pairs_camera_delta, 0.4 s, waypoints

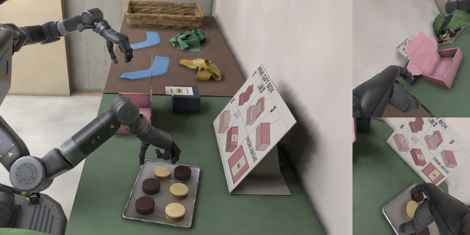R -59 135 1178, -6 87 50, 97 -6 22, 86, tips 15 -3 124, 24 97 126, 6 97 125, -10 40 66, -21 39 60. L -231 -244 1567, 24 91 33, -83 2 56, 52, tips 15 -13 124, 24 -80 125, 7 -80 125, -10 -40 66, -21 -39 60. Base. Camera 760, 6 -86 -50

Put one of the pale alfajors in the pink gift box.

R: position x=+10 y=+9 z=-12 rotation rx=-1.6 ry=+24.4 rz=+13.9 grip=-1 thumb thumb_x=+0 thumb_y=+0 thumb_z=+0 index index_x=+0 index_y=-1 index_z=+0 middle middle_x=+0 middle_y=+0 middle_z=+0 ring ring_x=+0 ring_y=+0 ring_z=-1 little little_x=+0 little_y=+0 little_z=-1 | L: position x=+0 y=+0 z=+0 grip=+1 thumb thumb_x=+0 thumb_y=+0 thumb_z=+0 index index_x=+0 index_y=+0 index_z=-1 middle middle_x=+0 middle_y=+0 middle_z=+0 ring ring_x=+0 ring_y=+0 ring_z=+0 little little_x=+0 little_y=+0 little_z=+0 | base forward=+0 left=+0 turn_left=+0.0
